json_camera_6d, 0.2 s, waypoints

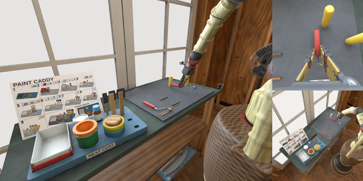R 383 -51 1045, -16 74 66, 80 -29 52, 21. Base. Camera 1278, -4 -93 -38
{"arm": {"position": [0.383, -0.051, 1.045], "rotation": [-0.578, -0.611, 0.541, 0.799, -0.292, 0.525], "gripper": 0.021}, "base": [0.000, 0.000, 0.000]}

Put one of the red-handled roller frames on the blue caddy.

{"arm": {"position": [0.355, -0.060, 1.009], "rotation": [-0.719, -0.505, 0.477, 0.683, -0.387, 0.620], "gripper": 0.000}, "base": [0.000, 0.000, 0.000]}
